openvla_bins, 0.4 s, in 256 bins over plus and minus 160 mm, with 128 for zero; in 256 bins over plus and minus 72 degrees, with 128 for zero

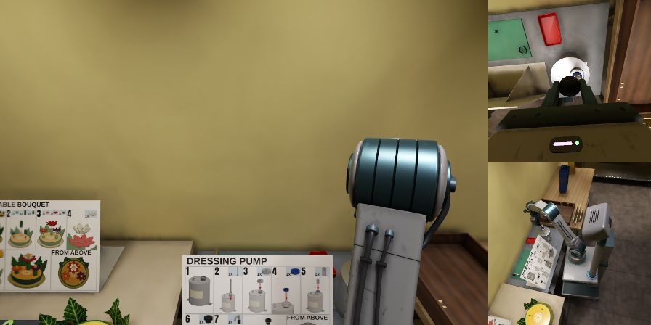R 371 230 703, 0 88 48, 100 0 0, 38. Base. Camera 814, 0 -88 -48

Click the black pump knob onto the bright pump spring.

140 125 121 128 128 128 66 128 128 128
